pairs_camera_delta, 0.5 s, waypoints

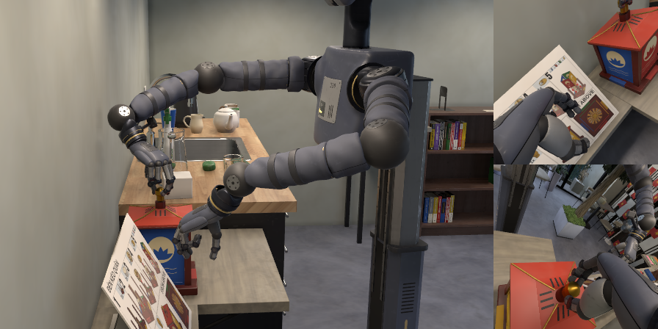R -233 68 1702, 5 98 19, 84 6 -54, 20, tips 15 29 124, 24 64 125, 6 64 125, -10 40 63, -21 40 56. L -106 200 1439, 2 93 36, 97 7 -25, 44, tips 15 -17 124, 23 -76 126, 6 -77 126, -10 -40 66, -22 -39 59. Base. Camera 735, 1 -97 -23

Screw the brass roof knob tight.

R: position x=+0 y=-1 z=+1 rotation rx=+0.1 ry=+34.6 rz=+8.3 grip=-15 thumb thumb_x=+2 thumb_y=+20 thumb_z=-6 index index_x=-1 index_y=-9 index_z=-3 middle middle_x=+0 middle_y=-9 middle_z=-3 ring ring_x=+0 ring_y=+0 ring_z=-5 little little_x=+0 little_y=+1 little_z=-4 | L: position x=+0 y=+0 z=+0 rotation rx=+0.5 ry=+0.0 rz=+0.1 grip=-1 thumb thumb_x=+0 thumb_y=+0 thumb_z=+0 index index_x=+0 index_y=+0 index_z=+0 middle middle_x=+0 middle_y=+0 middle_z=+0 ring ring_x=+0 ring_y=-1 ring_z=-1 little little_x=+0 little_y=+0 little_z=+0 | base forward=+0 left=+0 turn_left=+0.0
